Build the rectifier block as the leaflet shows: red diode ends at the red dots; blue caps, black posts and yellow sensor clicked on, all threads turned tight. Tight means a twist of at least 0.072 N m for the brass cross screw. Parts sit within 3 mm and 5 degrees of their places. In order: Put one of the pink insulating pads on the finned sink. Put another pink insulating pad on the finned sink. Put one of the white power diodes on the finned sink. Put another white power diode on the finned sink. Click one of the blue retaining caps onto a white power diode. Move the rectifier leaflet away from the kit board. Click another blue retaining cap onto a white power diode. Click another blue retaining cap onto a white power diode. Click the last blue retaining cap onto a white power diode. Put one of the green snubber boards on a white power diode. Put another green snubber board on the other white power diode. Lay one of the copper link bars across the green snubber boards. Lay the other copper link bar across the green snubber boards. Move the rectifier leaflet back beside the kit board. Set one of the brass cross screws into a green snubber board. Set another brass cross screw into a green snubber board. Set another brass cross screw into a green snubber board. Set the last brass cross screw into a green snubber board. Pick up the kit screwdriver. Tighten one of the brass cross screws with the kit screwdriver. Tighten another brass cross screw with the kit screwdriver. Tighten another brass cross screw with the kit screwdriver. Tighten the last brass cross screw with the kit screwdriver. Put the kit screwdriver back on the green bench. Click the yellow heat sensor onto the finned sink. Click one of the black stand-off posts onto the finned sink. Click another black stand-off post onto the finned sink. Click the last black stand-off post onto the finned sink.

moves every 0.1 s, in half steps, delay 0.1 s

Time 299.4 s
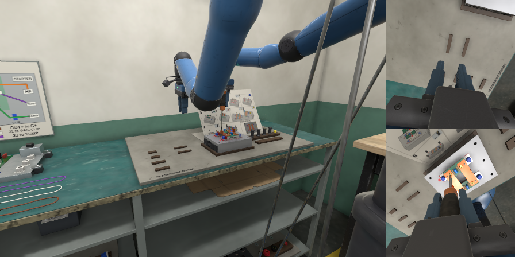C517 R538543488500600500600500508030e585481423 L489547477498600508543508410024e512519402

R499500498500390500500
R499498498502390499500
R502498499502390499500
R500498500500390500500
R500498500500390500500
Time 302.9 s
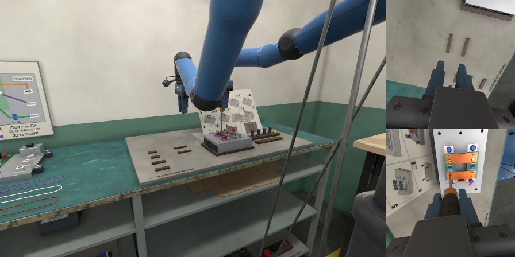C517 R538544488500600500543500410030e585479424 L489547477498600508543508410024e512519402

R500504500500614500500
R500504500500614500500
R500502500500604500500
R500496500
R500490500500492500500
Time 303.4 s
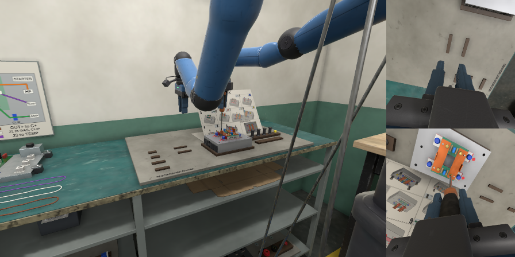C517 R538544488500600500450500413030e585479424 L489547477498600508543508410024e512519402

R500490500500438500500
R502494499500406500500
R501496497500392500500
R501498497500390500500
R500500500500390500500
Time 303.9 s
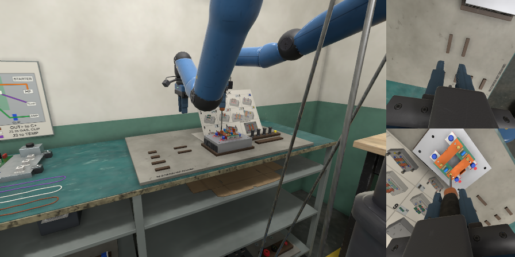C517 R538543488501600500486500401030e585480423 L489547477498600508543508410024e512519402

R500500500500390500500
R500498500500390500500
R502498499500390500500
R502498499500390500500
R502498499500390500500
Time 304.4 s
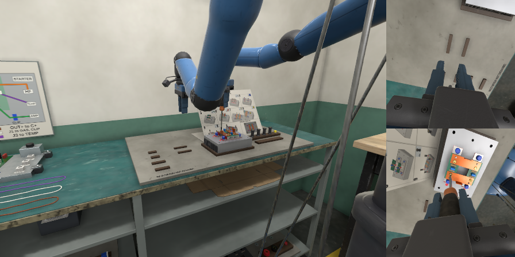C517 R538543488500600500585500447030e585481423 L489547477498600508543508410024e512519402

R500498500500390500500
R500498500500390500500
R500498500500388500500
R500500500500390500500
R500498500500390500500
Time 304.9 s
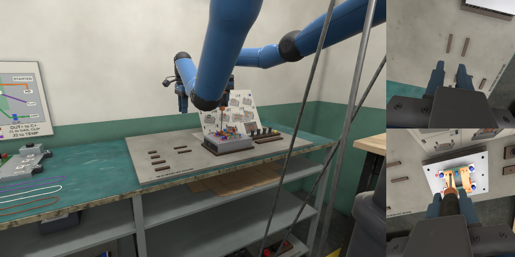C517 R538543488500600500588500548030e585481423 L489547477498600508543508410024e512519402

R500498500500390500500
R501500497502390499500
R501498497502390499500
R499498498500390500500
R498498501500390500500
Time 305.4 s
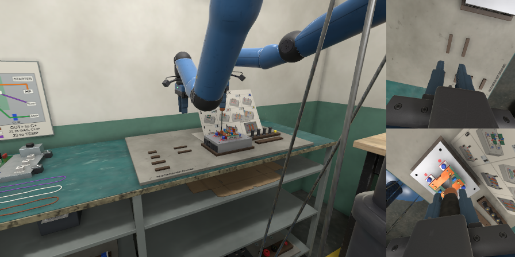C517 R538543488500600500512500599030e585481423 L489547477498600508543508410024e512519402

R500500500500390500500
R500500500500396500500
R500506500502430499500
R502512499502476499500
R501510497500538500500
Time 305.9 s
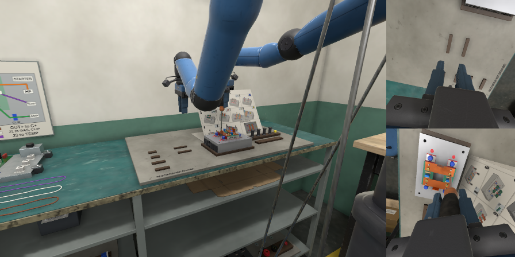C517 R538543488500600500421500562030e585480424 L489547477498600508543508410024e512519402

R501504502500590500500
R501504502500612500500
R500504500500616500500
R500504500500616500500
R500504500500616500500
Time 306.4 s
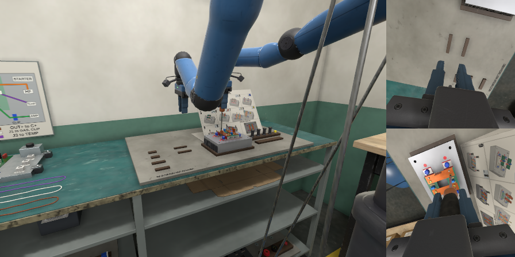C517 R538544488500600500484500599030e585479424 L489547477498600508543508410024e512519402

R502504499500616500500
R502504499500618500500
R502504499500618500500
R500504500500616500500
R500504500500616500500
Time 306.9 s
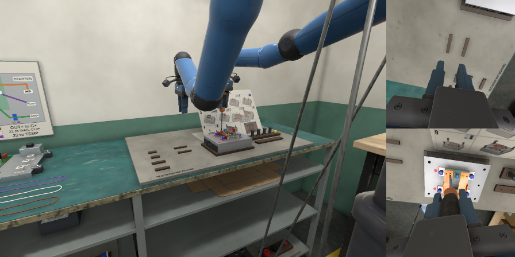C517 R538544488500600500573500568030e585480424 L489547477498600508543508410024e512519402

R500504500500616500500
R500504500500616500500
R500504500500616500500
R500504500500618500500
R500504500500618500500
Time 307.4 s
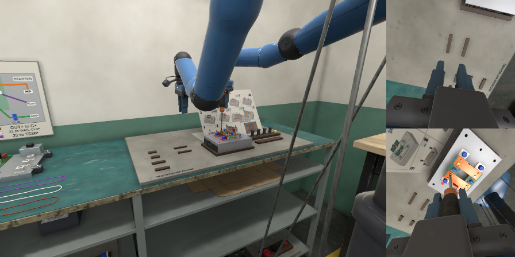C517 R538544488500600500590500456030e585479424 L489547477498600508543508410024e512519402

R500504500500616500500
R500504500500616500500
R500504500500616500500
R500504500500616500500
R500504500500616500500
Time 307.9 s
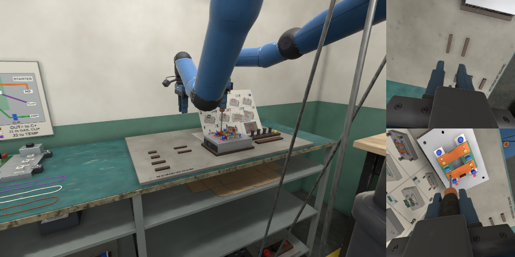C517 R538544488500600500502500400030e585479424 L489547477498600508543508410024e512519402

R500504500500608500500
R500504500500570500500
hold
hold
hold
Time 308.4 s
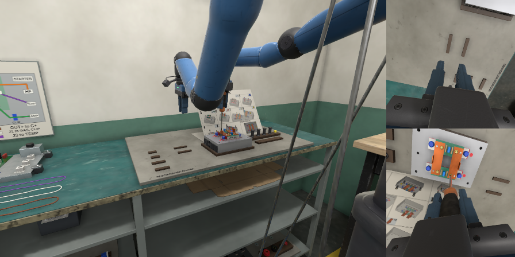C517 R538544488500600499435500424030e585479424 L489547477498600508543508410024e512519402

R500498500500488500500
R500490500500470500500
R500490500500436500500
R501494497500406500500
R501498497500392500500
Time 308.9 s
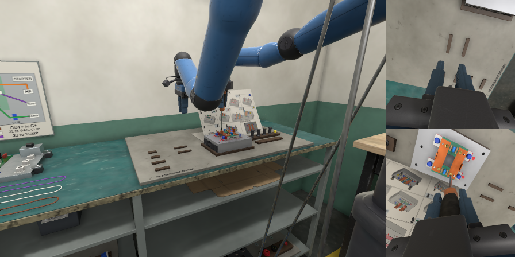C517 R538543488500600500457500410030e585479424 L489547477498600508543508410024e512519402

R501498497500390500500
R500498500500390500500
R500500500500390500500
R500500500500390500500
R502500499500390500500
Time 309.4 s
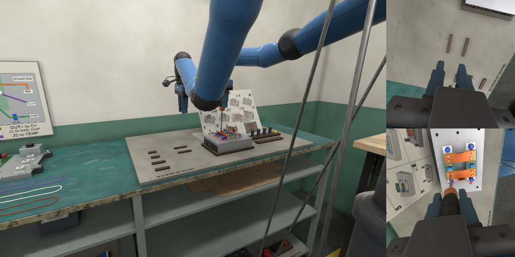C517 R538543488500600500556500417030e585480424 L489547477498600508543508410024e512519402

R502498499500390500500
R502498499500390500500
R500498500500390500500
R500498500500390500500
R500498500500390500500
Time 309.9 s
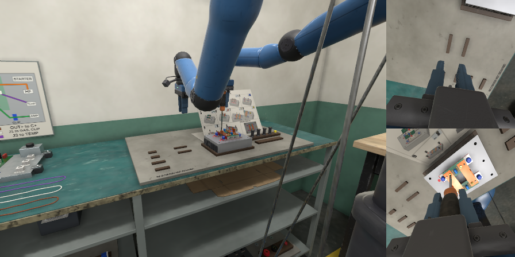C517 R538543488500600500600500508030e585480423 L489547477498600508543508410024e512519402

R502500499500390500500
R500500500500390500500
R500498500500390500500
R499496498500390500500
R499498498500390500500
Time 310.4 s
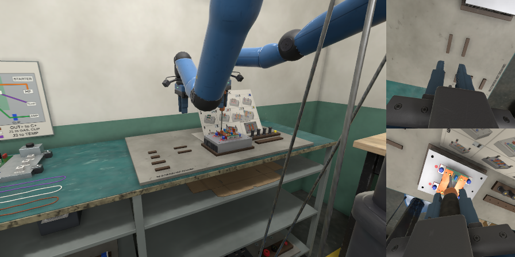C517 R538543488500600500543500590030e585480424 L489547477498600508543508410024e512519402

R500500500502388499500
R500500500502388499500
R499500498500390500500
R500498500500398500500
R502504499500432500500
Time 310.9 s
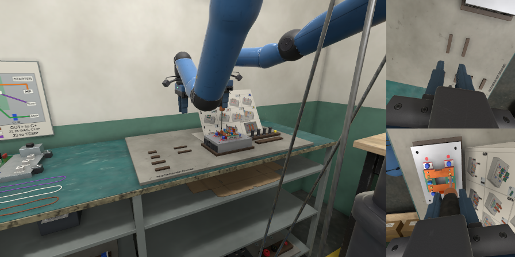C517 R538543488500600500442500581030e585480423 L489547477498600508543508410024e512519402

R502512499500476500500
R500510500500538500500
R500504500500590500500
R500504500500610500500
R500504500500616500500
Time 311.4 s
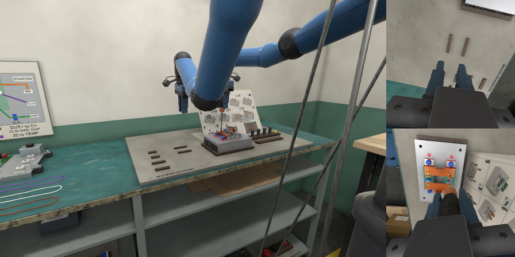C517 R538544488500600500444500583030e585479424 L489547477498600508543508410024e512519402

R500504500500616500500
R500504500500616500500
R500504500500616500500
R500504500500618500500
R500504500500618500500
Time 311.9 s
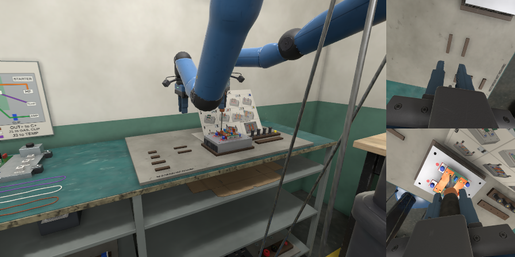C517 R538544488500600500547500588030e585480424 L489547477498600508543508410024e512519402

R500504500500616500500
R500504500500616500500
R500506500500616500500
R500506500500616500500
R500506500500618500500
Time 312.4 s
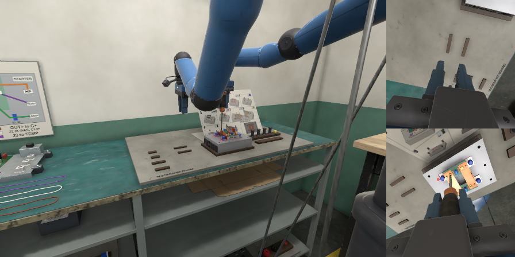C517 R538544488500600500600500499030e585479424 L489547477498600508543508410024e512519402

R500506500500616500500
R500506500500616500500
R500506500500618500500
R500506500500616500500
R500506500500616500500
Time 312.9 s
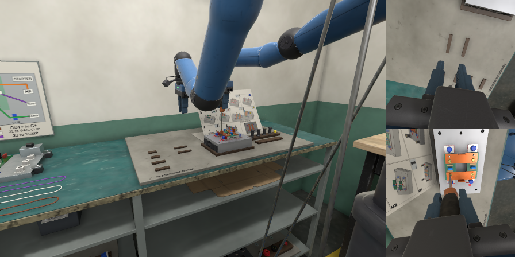C517 R538544488500600500554500416030e585479424 L489547477498600508543508410024e512519402

R500506500500618500500
R500506500500618500500
R500504500500606500500
R500498500500554500500
R500492500500494500500
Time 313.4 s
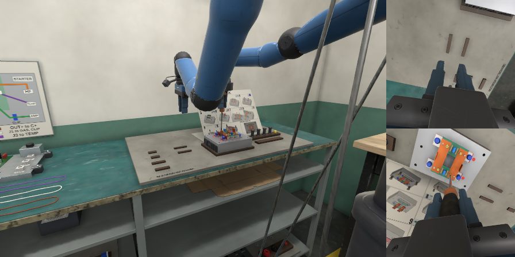C517 R538544488500600500443500418030e585479424 L489547477498600508543508410024e512519402

R500490500500442500500
R500494500500406500500
R501498497500392500500
R501498497500390500500
R500498500500390500500
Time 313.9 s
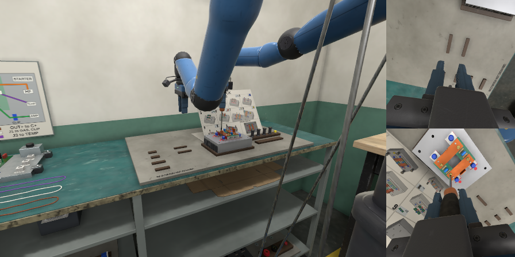C517 R538543488500600500496500400030e585479424 L489547477498600508543508410024e512519402

R500498500500390500500
R502498499500390500500
R502500499500390500500
R502500499500390500500
R499498498500390500500
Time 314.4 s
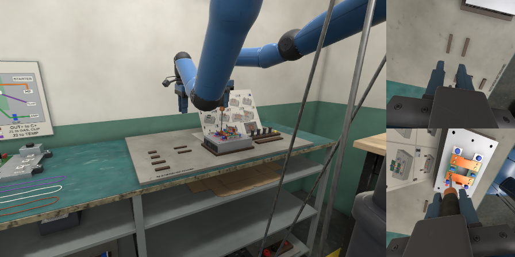C517 R538543488500600500585500447030e585480423 L489547477498600508543508410024e512519402

R499498498500390500500
R500498500500390500500
R502500499500390500500
R502500499500390500500
R500500500500390500500
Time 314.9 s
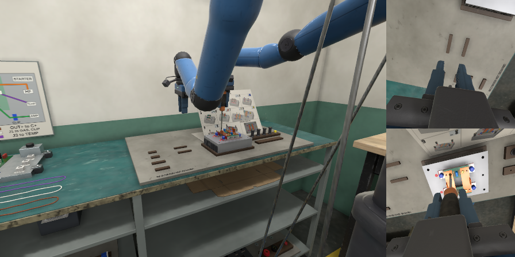C517 R538543488500600500588500548030e585481423 L489547477498600508543508410024e512519402

R500498500500388500500
R500498500500390500500
R500498500500390500500
R500498500500390500500
R500498500502390499500
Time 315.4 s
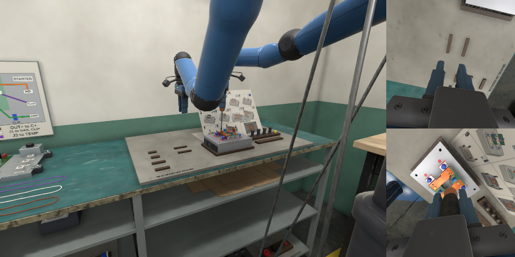C517 R538543488500600500502500600030e585480424 L489547477498600508543508410024e512519402

R500498500502390499500
R499500498500398500500
R499500498500436500500
R502498499500478500500
hold
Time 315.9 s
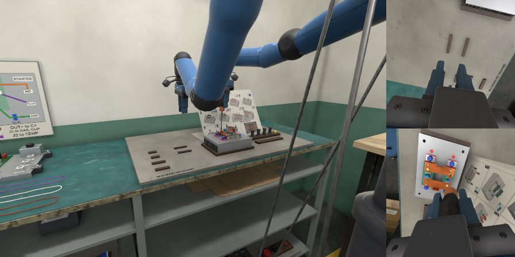C517 R538543488500600500423500563030e585480424 L489547477498600508543508410024e512519402

R500498500500500500500
hold
hold
R501506497500494500500
R501512497500498500500
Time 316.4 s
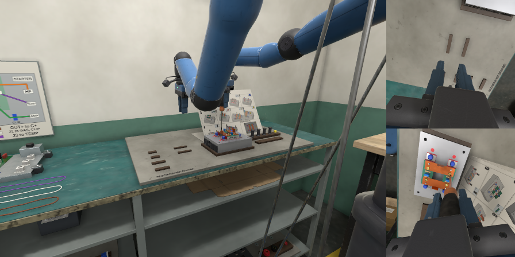C517 R538543488500600500422500562030e585480424 L489547477498600508543508410024e512519402

R501510497500540500500
R500504500500588500500
R500504500500610500500
R500504500500616500500
R500504500500616500500
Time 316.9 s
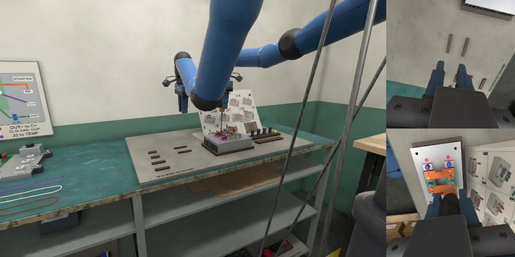C517 R538545488500600500463500593030e585480424 L489547477498600508543508410024e512519402

R502504499500616500500
R502504499500616500500
R502504499500616500500
R502504499500616500500
R500504500500616500500
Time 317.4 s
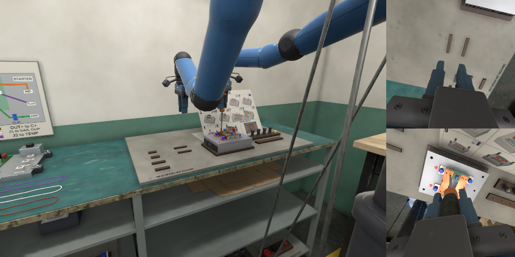C517 R538545488500600500565500576030e585480423 L489547477498600508543508410024e512519402

R500504500500616500500
R500504500500616500500
R500504500500616500500
R500504500500616500500
R502504499500616500500
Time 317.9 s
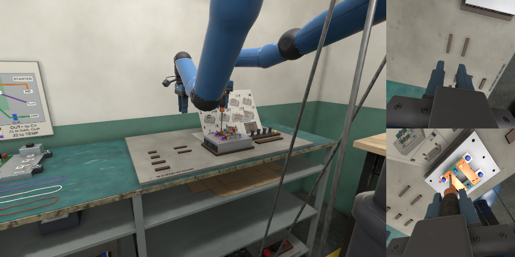C517 R538545488500600500599500487030e585479424 L489547477498600508543508410024e512519402

R502504499500616500500
R500506500500616500500
R500506500500616500500
R500506500500616500500
R500506500500616500500
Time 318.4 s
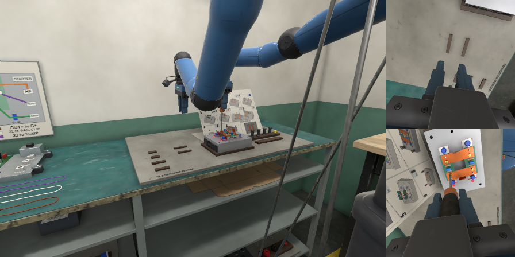C517 R538545488500600500523500403030e585479424 L489547477498600508543508410024e512519402

R500506500500616500500
R500504500500606500500
R500498500500554500500
R500492500500492500500
R500490500500440500500
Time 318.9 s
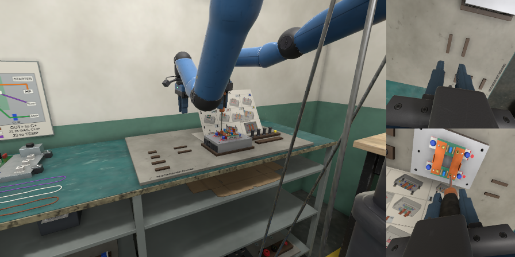C517 R538545488500600500439500421030e585479424 L489547477498600508543508410024e512519402

R502494499500406500500
R501498497500394500500
R501498497500390500500
R501498497500390500500
R500500500500390500500
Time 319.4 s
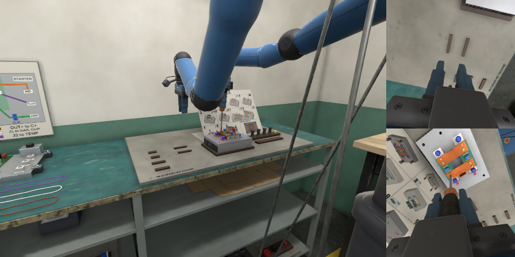C517 R538543488501600500517500402030e585480423 L489547477498600508543508410024e512519402

R500500500500390500500
R500498500500390500500
R502498499500390500500
R502498499500390500500
R502498499500390500500
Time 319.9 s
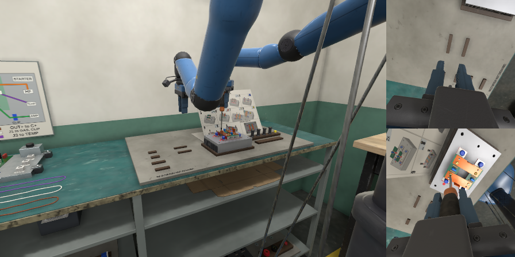C517 R538544488500600500594500466030e585481423 L489547477498600508543508410024e512519402

R500498500500390500500
R500498500500390500500
R500498500500390500500
R500500500500390500500
R500500500500390500500
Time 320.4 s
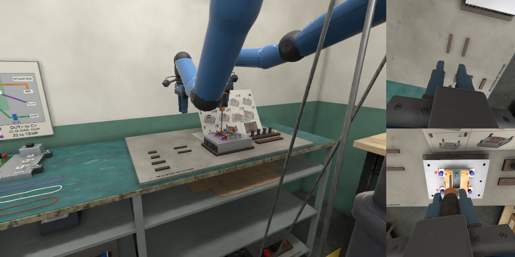C517 R538543488500600500576500565030e585481423 L489547477498600508543508410024e512519402

R500498500502390499500
R500498500502390499500
R499500498500390500500
R499498498500390500500
R502498499500390500500
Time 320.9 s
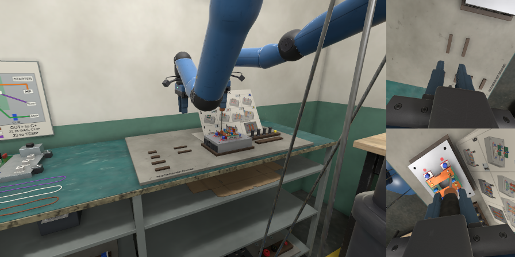C517 R538544488500600500481500598030e585480423 L489547477498600508543508410024e512519402

R502500499500396500500
R500506500500430500500
R500512500502468499500
hold
R500504500500498500500
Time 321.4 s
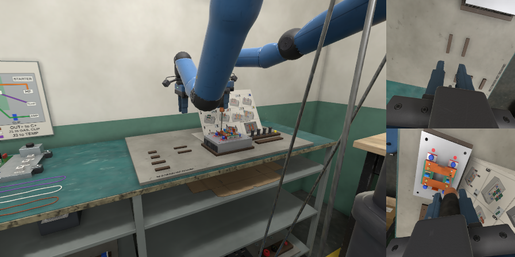C517 R538545488500600500419500559030e585479424 L489547477498600508543508410024e512519402

hold
R500506500500500500500
hold
hold
R500506500500546500500
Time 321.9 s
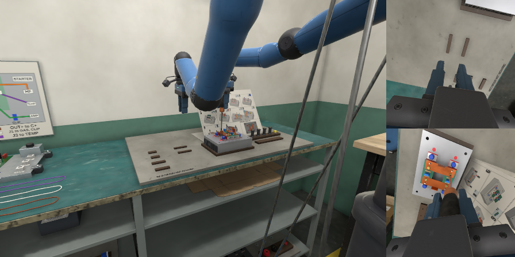C517 R538545488500600500418500558030e585479424 L489547477498600508543508410024e512519402

R500506500500590500500
R501506502501604502500
R501506502501606502500
R501504502500608500500
R500504500500608500500
